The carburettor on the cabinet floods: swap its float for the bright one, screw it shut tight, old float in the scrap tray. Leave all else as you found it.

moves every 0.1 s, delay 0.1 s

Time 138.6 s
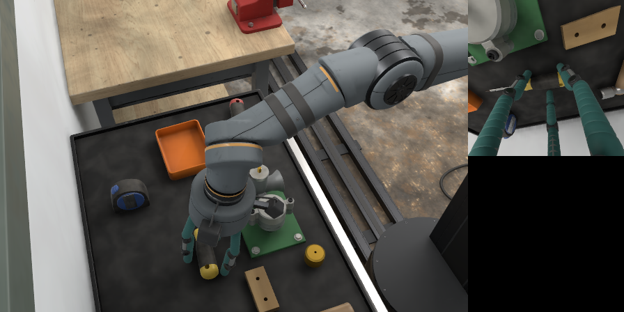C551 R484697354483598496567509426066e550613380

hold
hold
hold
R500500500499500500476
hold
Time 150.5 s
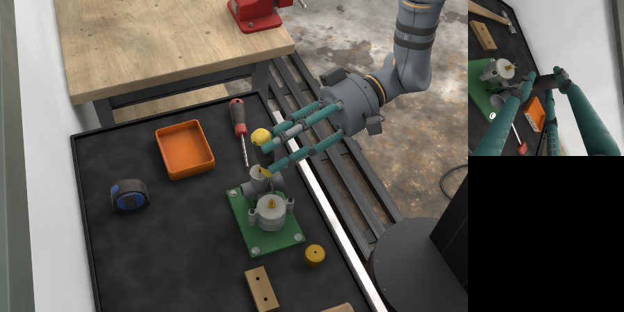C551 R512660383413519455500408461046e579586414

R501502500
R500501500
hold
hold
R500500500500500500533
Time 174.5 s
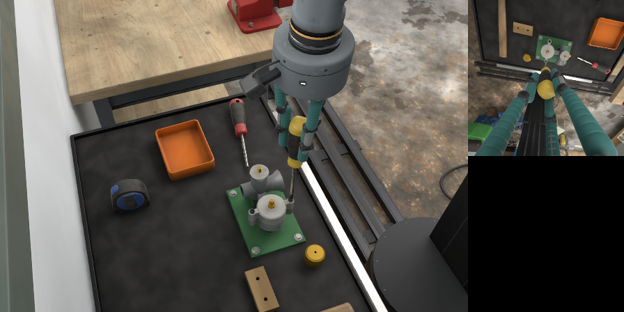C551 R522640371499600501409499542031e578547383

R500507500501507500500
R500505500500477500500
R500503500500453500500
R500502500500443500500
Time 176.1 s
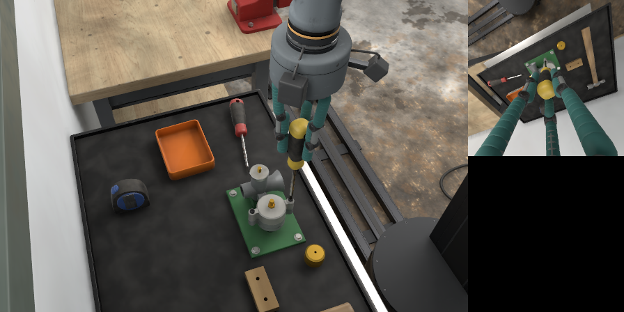C551 R522641372499600498574499432031e574545391

R499502499500441500500
R500502499500441500500
R500502499500441500500
R500502499500441500500
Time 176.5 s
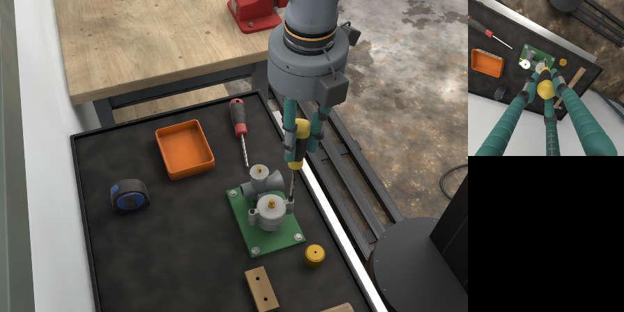C551 R522641371501600499599499515031e572546393

R500502500500441500500
R500502500500441500500
R500502500500445500500
R500502500500466500500
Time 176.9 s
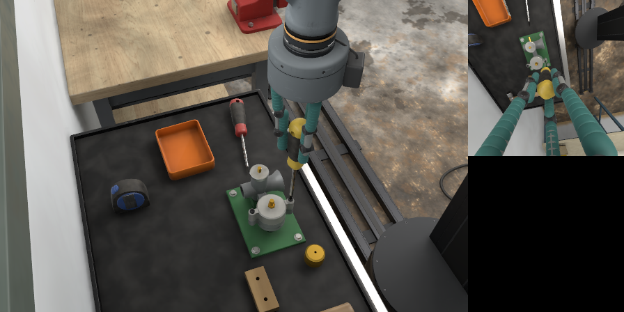C551 R522641371501600500554499584031e571547394

R500502500500487500500
hold
hold
R500498500
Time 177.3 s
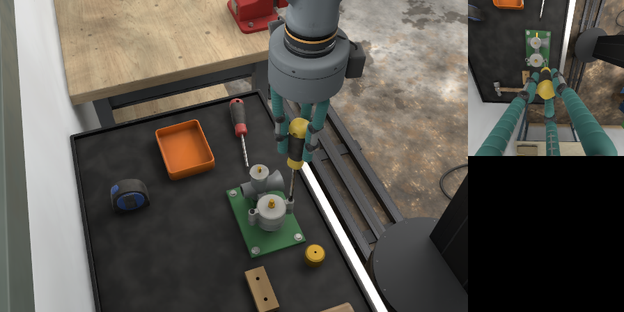C551 R522641371501600500544499590031e571547394

R500495500500504500500
R500495500500525500500
R500497500500547500500e502498495
R500499500500557500500
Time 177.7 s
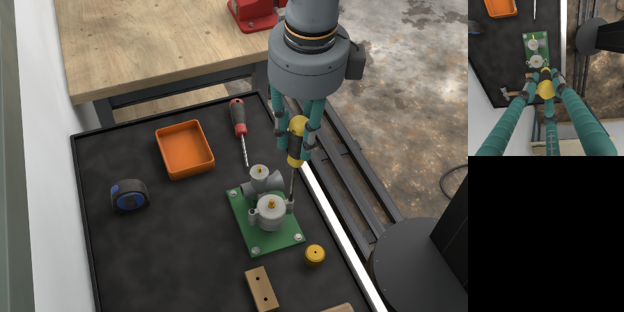C551 R522640371501600500573499568031e572546394

R500500500500558500500
R500500500500558500500
R500499501500558500500
R500499501500559500500
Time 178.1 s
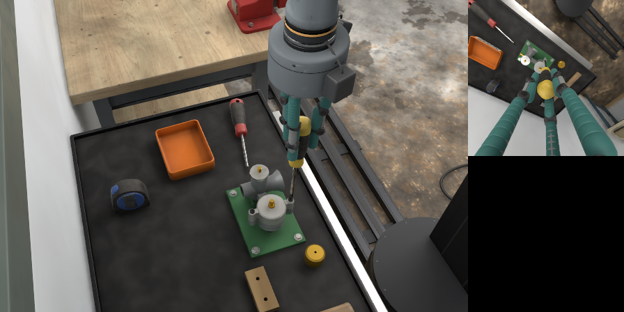C551 R522640371501600499600499497031e573546393

R500500500500558500500
R500500500500558500500
R500500500500558500500
R500500501500558500500
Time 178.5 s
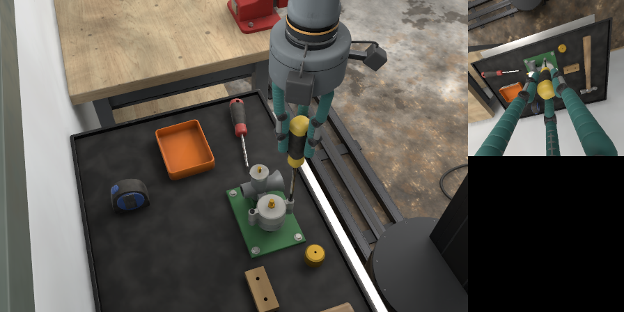C551 R522640372499600498562499421031e574545391

R501500501500559500500
R501500500500559500500
R501499500500559500500
R500499500500559500500
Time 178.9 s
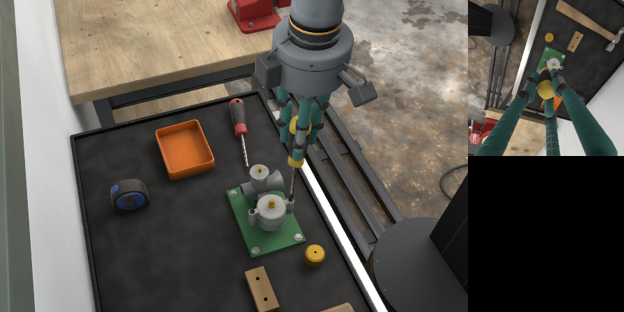C551 R522640372498600498477498403031e576545389

R500500500501558500500
R501500500501558500500
R500500499500558500500
R500500499500559500500
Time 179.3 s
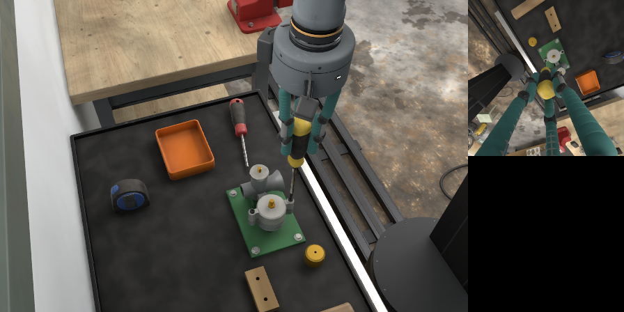C551 R522640372498600500406498466031e577546385

R500500500500559500500
R500499500501559501500
R501500499501554500500
R501504499500534500500
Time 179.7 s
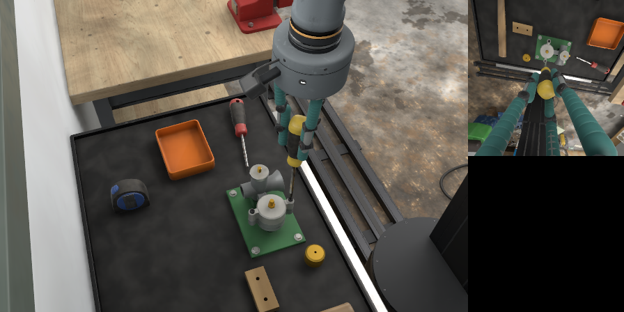C551 R522640372499600502413498550031e578548383

R500507500500508500500
R500505501500477500500
R500503501500453500500
R500502500500443500500
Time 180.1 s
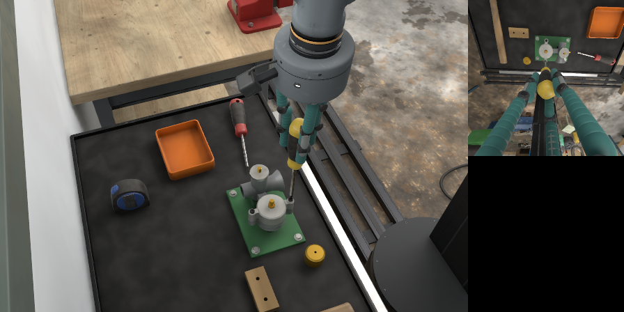C551 R522641372498600501407498536031e578548383

R499502500500442500500
R499502500500441500500e498499503
R499502500500441500500
R499502500500441500500
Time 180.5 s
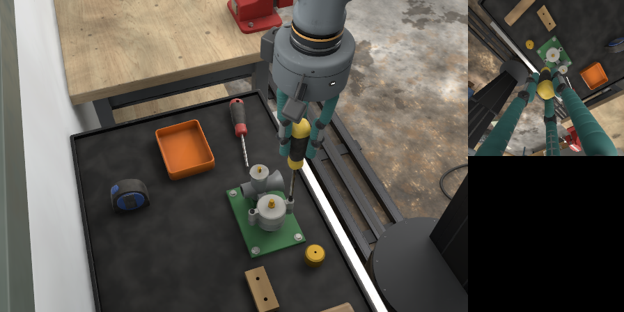C551 R522641372498600500412498452031e577547385

R499502500500440500500
R499502500500441499500
R499502500500441500500
R499502500500441500500
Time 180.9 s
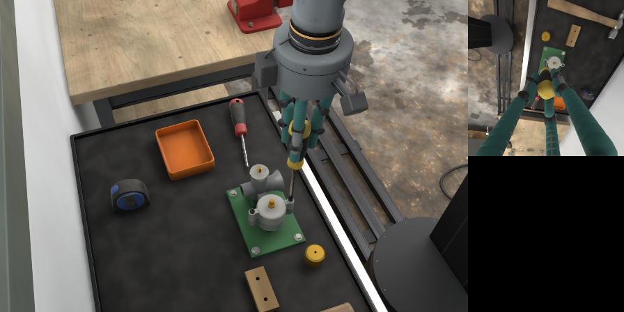C551 R522641372498600498494498400031e576545388

R499502500500441500500
R499502499500441500500
R499502499500440500500
R499502499500441500500
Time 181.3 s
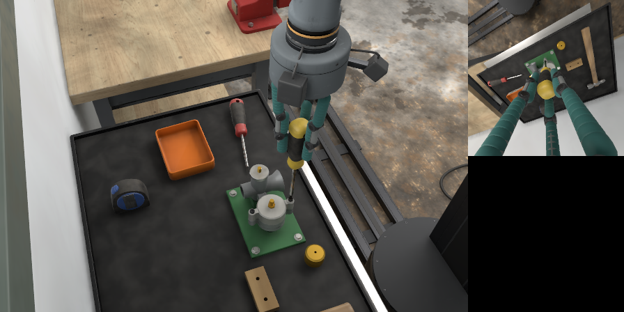C551 R522641372500600498574499432031e574546390

R500502499500441500500
R500502499500440500500
R500502500500441500500
R500502500500441500500
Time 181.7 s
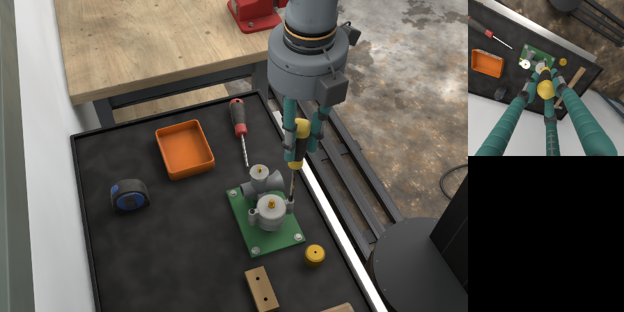C551 R522641371501600499599499514031e572546392

R500502500500440500500
R500502500500440500500
R500502500500445500500
R500502500500465500500
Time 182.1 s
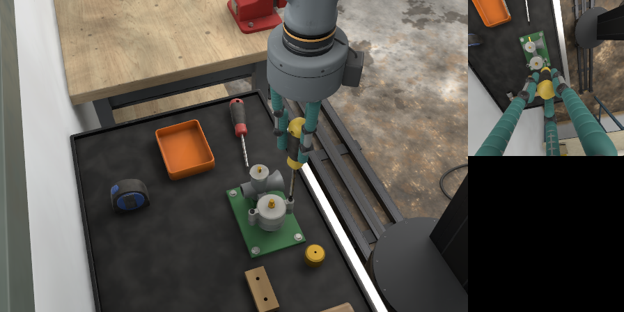C551 R522641371501600500553499584031e571547394

hold
hold
hold
R500498499
R500495499501504500500
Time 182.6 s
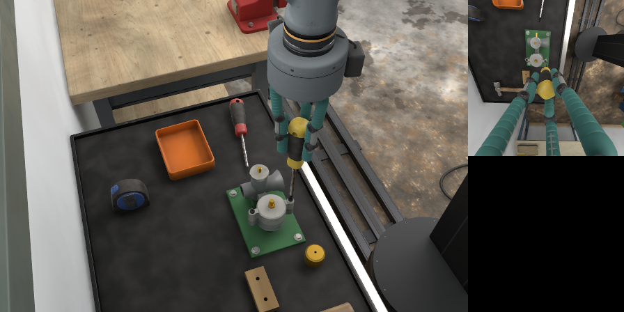C551 R522641371501600500544499590031e571547394

R500495500501524500500
R500497500500546500500
R500499500500557500500
R500500500500558500500
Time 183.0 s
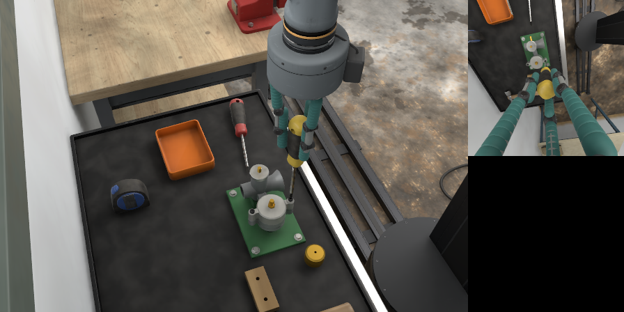C551 R522639371501600500580499560031e572547393

R500500501500558500500
R500500501500558500500
R500499500500558500500
R500500501500558500500
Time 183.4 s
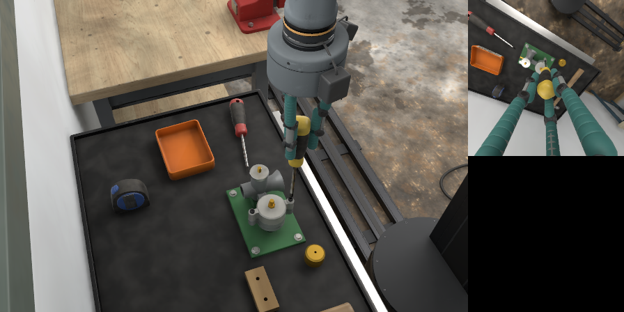C551 R522640372501600498597499476031e573546392

R500500501500559500500e506498492
R500500501500559500500
R501500499501558500500
R501500500501557500500
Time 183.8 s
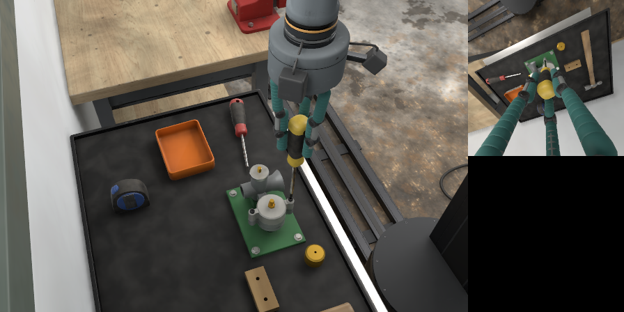C551 R522640372499600497542498409031e575545389

R500499501500558500500
R500499501500558500500
R501500500501559500500
R501500499501558500500
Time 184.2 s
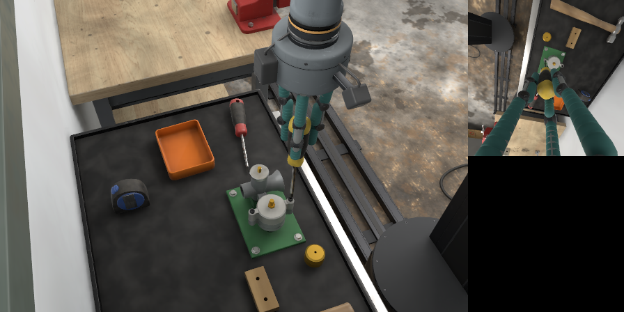C551 R522640372498600499456498410031e577546386

R501500499500558501500
R500500500500558501500
R500499500500559500500
R500499500500558500500
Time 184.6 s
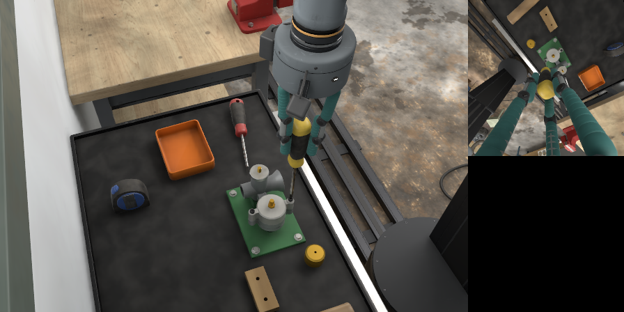C551 R522640372498600500403498477031e578547384

R500500499501558500500
R501501499501555500500
R500504499500534500500
R500507500500508500500
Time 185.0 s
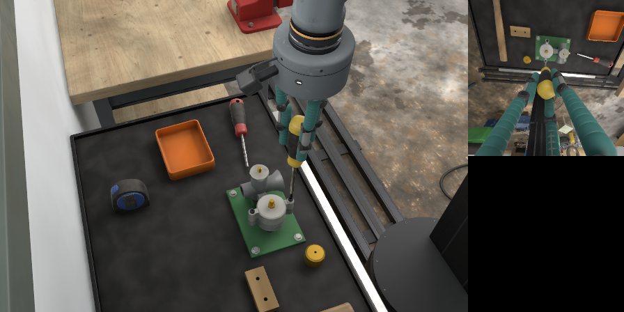C551 R522640372499600502413498550031e578548382

R500505501500477500500
R500503501500453500500
R499502501500443500500
R499502501500441500500
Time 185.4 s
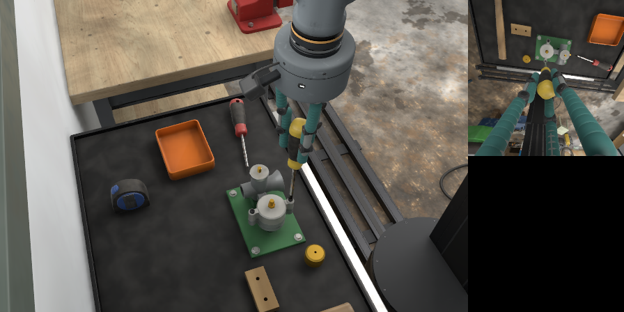C551 R522641372498600501404498526031e578548382

R499502501500441500500
R499502500500441500500
R499502500500440500500
R499502500500441500500
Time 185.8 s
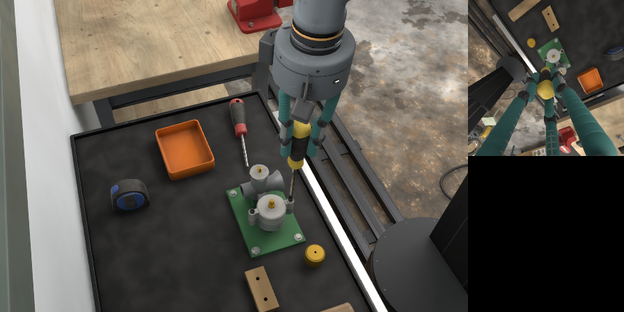C551 R522641372498600500419498442031e577546385

R499502500500441500500
R499502500500441500500
R499502499500441500500
R499502499500441500500
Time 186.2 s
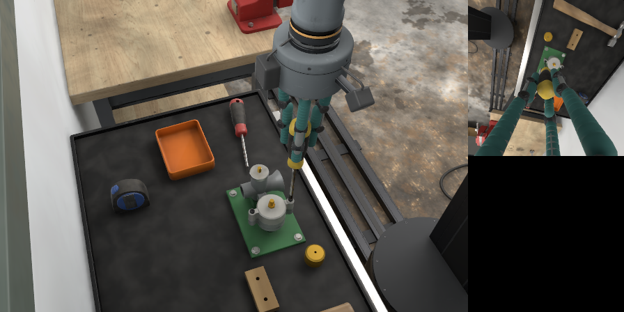C551 R522641372498600498494498400031e576545388

R499502499500440500500
R499502499500441500500
R499503499500441500500
R500503499500440500500
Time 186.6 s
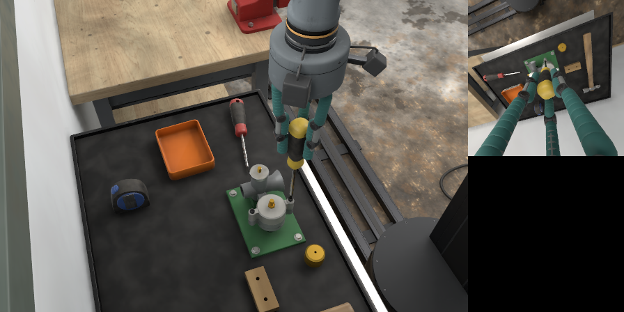C551 R521641372500600498580499440031e573546391

R500503499500440500500
R500503499500440500500
R500503500500441500500
R500503500500441500500
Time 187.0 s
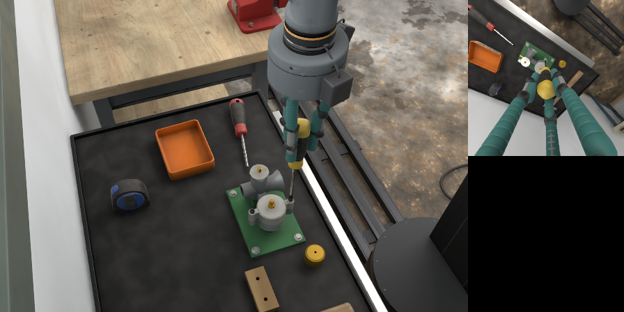C551 R522641371501600499599499514031e572546392

R500503500500441500500
R500503499500445500500
R500503499500465500500
R500503500500487500500
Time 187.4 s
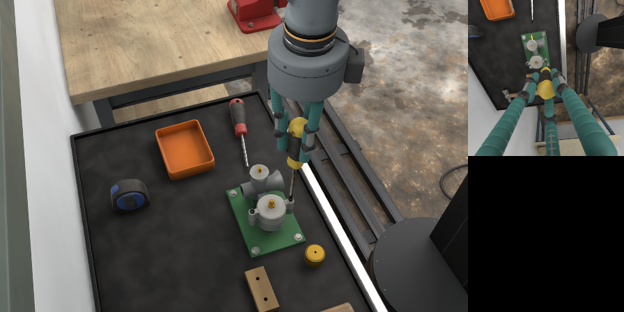C551 R522641371501600500548499587031e571547394

hold
hold
R499498499
R499495499500504500500
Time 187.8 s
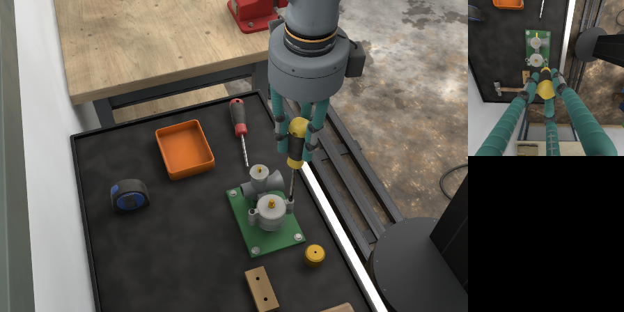C551 R522641371501600500544499590031e571547394

R500495500500524500500
R501497500500546500500
R501499500500556500500
R500500500500558500500
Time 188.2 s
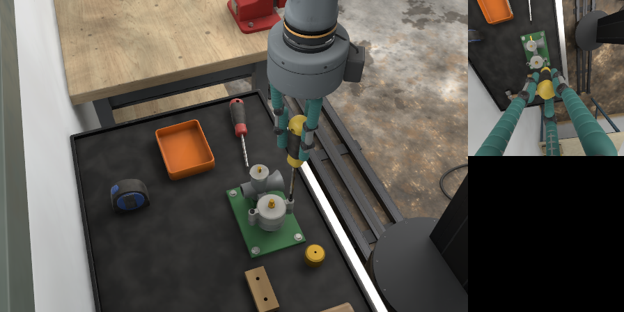C551 R522639371501600500573499568031e572546394

R499500501500558500500e503499493
R500499501500558499500
R501499500500559500500
R500500500501559500500
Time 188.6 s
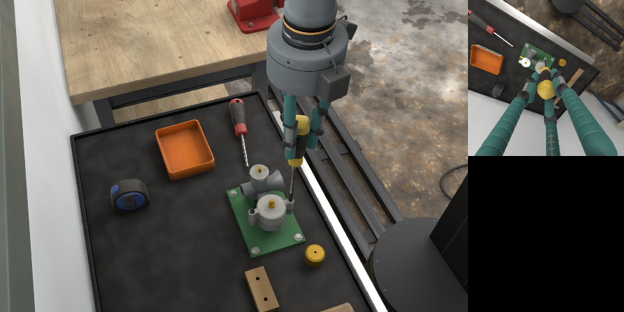C551 R522639371501600498597499476031e574546391

R500500501500558500500
R500500501500558500500
R500500501500558500500
R501500500500559500500
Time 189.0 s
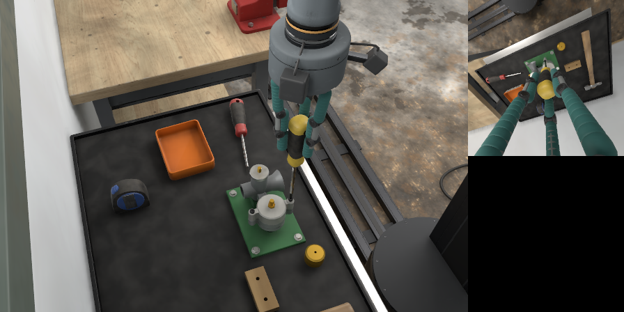C551 R522639372499600498542498409031e575545389

R501500500500558500500
R501500500501559500500
R500500500501559500500
R500499500500558500500
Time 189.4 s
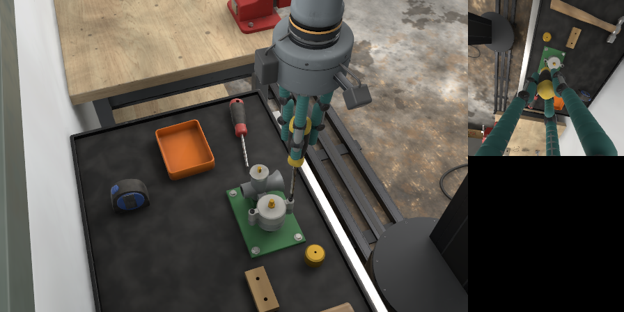C551 R522640372498600499456498410031e577546386

R501499500500558500500
R501500500501558500500
R500500499501558501500
R500500499500558501500
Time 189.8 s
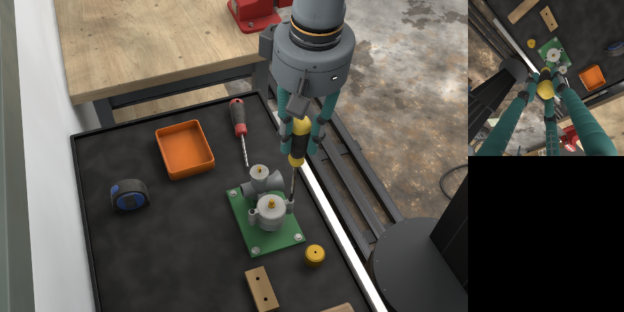C551 R522639372498600501403498477031e578547384

R500500499500559500500
R500500500500555500500
R500504500500533500500
R501507500500507500500
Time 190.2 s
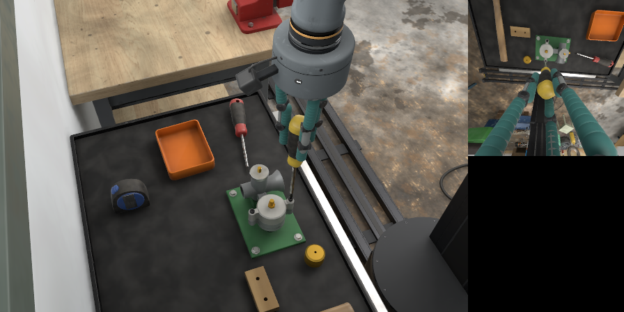C551 R522640372499600501417498555031e578549382

R500505500501477500500
R500503500500453500500
R499502501500443500500
R499502501500442500500
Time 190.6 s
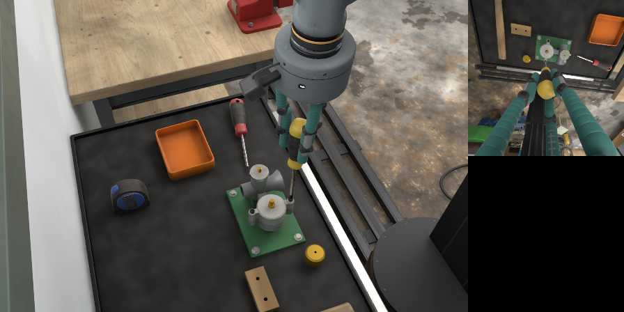C551 R522641372498600501401498516031e578547383

R499502501500441500500
R499502500500440500500
R499502500500440500500
R498502500500441500500
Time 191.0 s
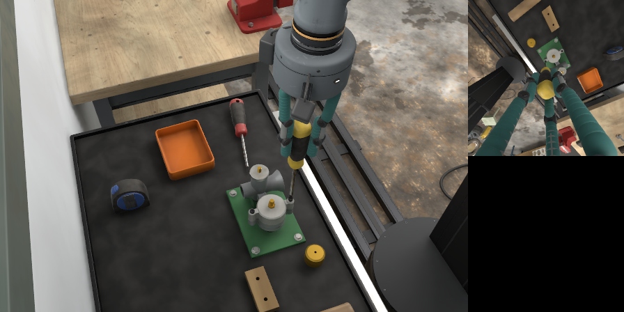C551 R522641372497600500426498433031e577546386

R498502500500441500500
R499502500500441500500
R499502500500441500500
R499502499500440500500
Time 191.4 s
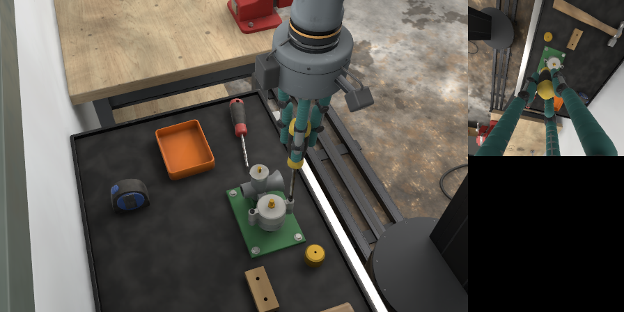C551 R522641372498600498504498400031e575545389

R499502499500440500500
R499502499500441500500
R499502500500441500500
R500502500500441500500
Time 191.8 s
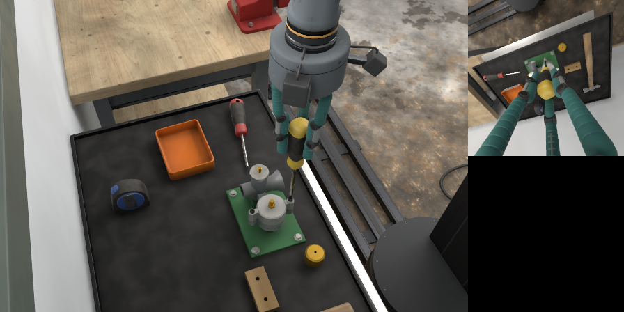C551 R521641372500600498580499440031e573546391

R500502500500440500500
R500502499500440500500
R500502499501441500500e497502499
R500502499501440500500
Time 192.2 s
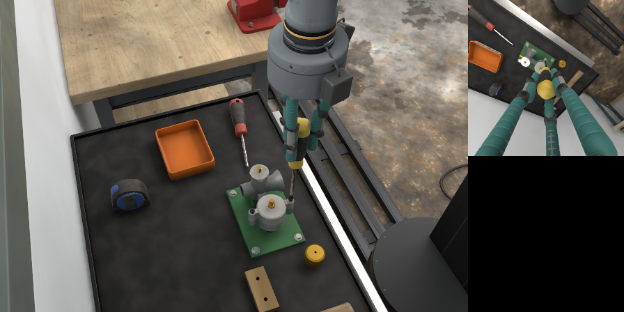C551 R522641371501600499599499514031e572546393

R500502500500441500500
R500502500500445500500
R500502501500466500500
R500502500500487500500
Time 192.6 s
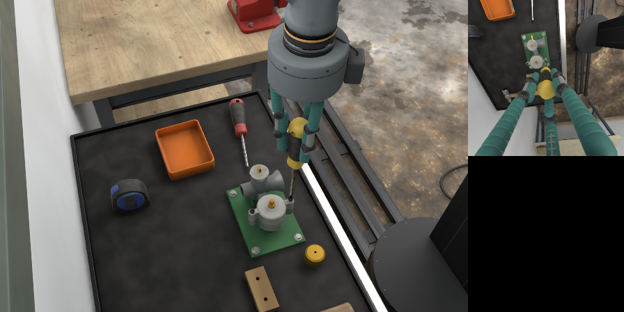C551 R522641371501600500548499588031e571547393

hold
hold
R500499500
R499496500500503500500
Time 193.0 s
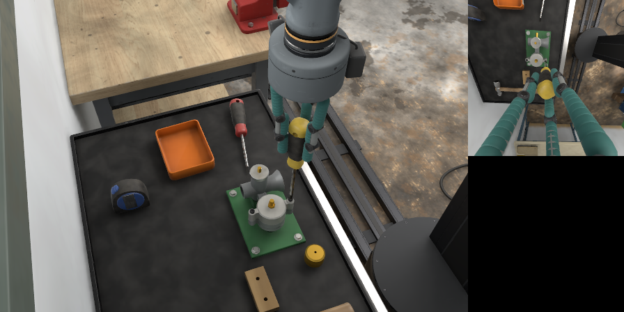C551 R522641371501600501544499590031e572547393

R499493500500519500500
R500492499501537500500
R499492498501549500500
R497492498501555501500
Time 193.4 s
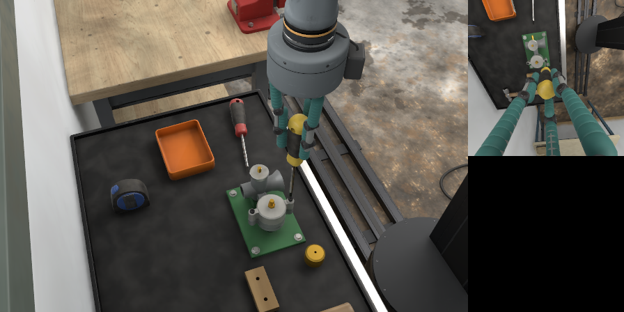C551 R521638371501600501568499574031e572546393

R496492498501556501500
R494492498501556500500
R493494497501557500500
R492496497501558501500
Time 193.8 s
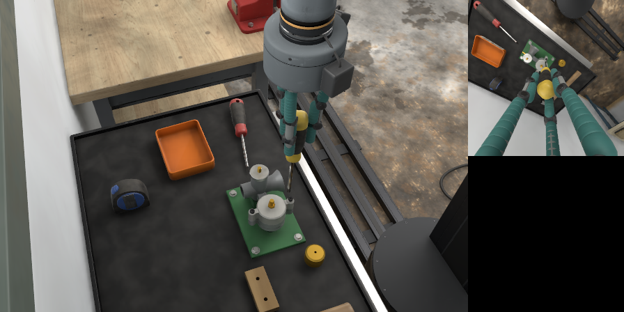C551 R520635370501600501600499499031e572547391

R491497497501557501500
R491498497501556501500
R491499498501556501500
R491500498501557501500
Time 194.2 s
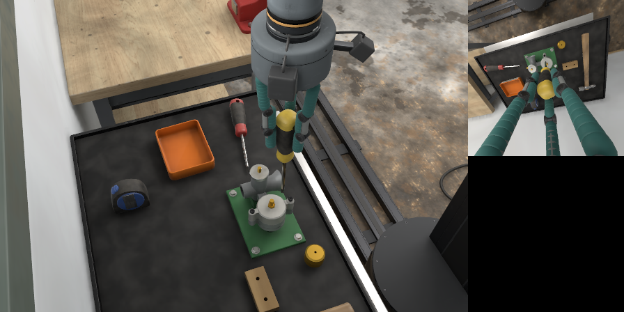C551 R516634369502600501554500416031e569551387

R491500498501557501500
R491500498501557501500
R491499498501557502500
R491500498501557502500
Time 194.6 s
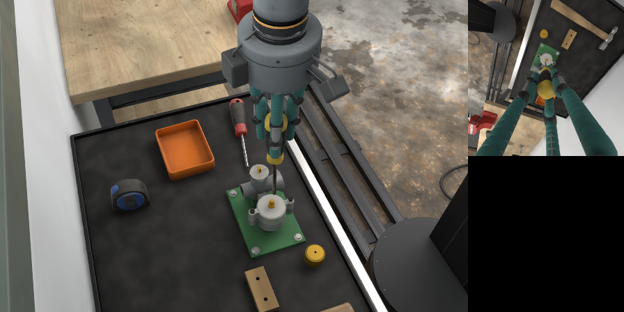C551 R512634368502600501471501404031e566555385

R492500498501557501500e495513492
R492500498501557501500
R492501498501557501500
R493501498501557501500
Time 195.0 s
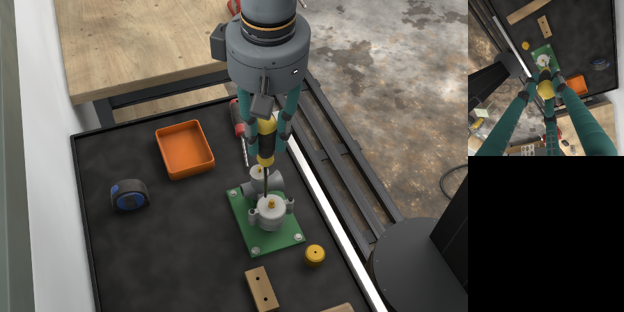C551 R508634368501600501413501451031e564559382

R493502498501557501500
R494504498501557501500
R495506498501557501500
R496506498501556501500
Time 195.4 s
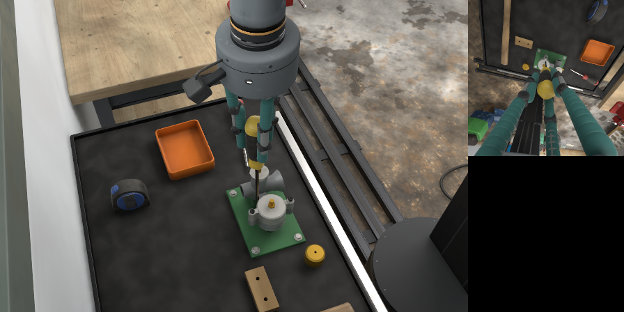C551 R505635367501600501406501535031e562565381

R498507498501553501500
R499507498501548501500e498516493
R499506499501541501500
R500505499501534500500
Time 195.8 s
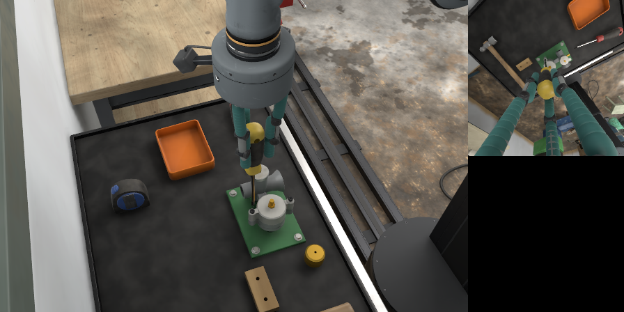C551 R504638366501600501460499592031e561571378

R500503500501525500500
R500502500500516500500
R500501500500508500500
R500500500500503500500
